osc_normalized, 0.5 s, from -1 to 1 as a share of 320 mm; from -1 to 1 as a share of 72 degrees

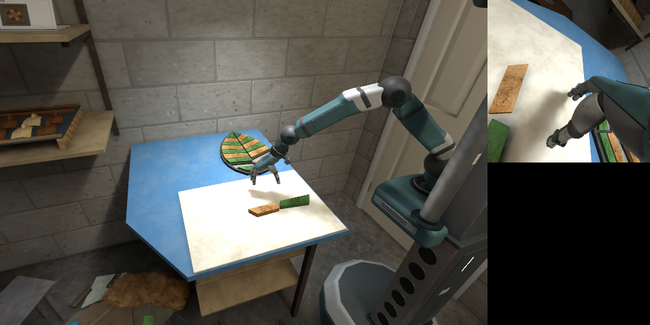R 366 542 72, -8 -16 -98, 49 86 -18, 90, tips 15 -6 124, 21 99 126, 4 100 125. Base. Camera -391 922 711, 79 -29 -54, -33 -94 2

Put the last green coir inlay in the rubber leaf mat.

[-0.139, -0.026, 0.049, -0.078, 0.233, -0.456, -1.00, 0.002, -0.045, -0.030, 0.001, 0.044, -0.028, 0.000, 0.045, -0.029, 0.000, 0.000, 0.000]
